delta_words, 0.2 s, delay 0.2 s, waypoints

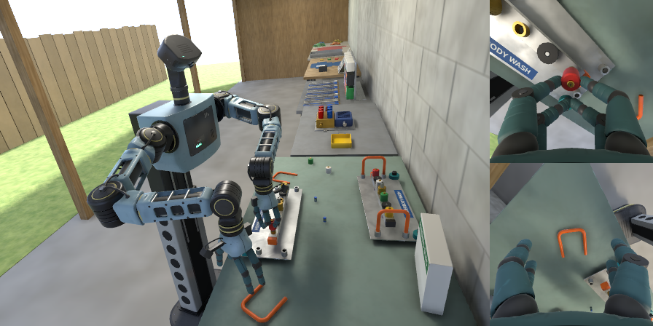R -86 587 598, 1 100 0, -63 0 77, 112, tips 18 -65 131, 19 65 131, -19 65 131, -19 -65 131. L 0 654 874, 0 100 0, 46 0 -89, 21, tips 18 18 130, 19 -19 131, -19 -6 127, -19 4 127. Base. Camera 1607, -5 43 90, 99 12 0

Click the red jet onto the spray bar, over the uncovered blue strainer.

R right 0t500501500i500499500m500500500r500500500 L down 12 near 1 tipaway 0 close 14t500478490i500537480m500522486r500479486 B500500500
